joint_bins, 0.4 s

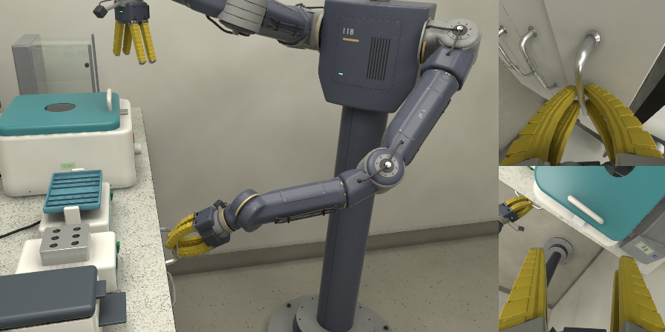R joints 101 -8 78 100 31 127 60, 480 -545 448, 0 0 -100, -34 -94 0, 110. L joints 49 -8 -67 48 -113 34 -127, 670 -290 32, 28 -79 -54, 39 -42 82, 6. Camera 1480 340 729, -81 -41 -42, -47 88 4

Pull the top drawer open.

128 128 128 128 128 128 128 255 117 159 119 185 89 130 178 0
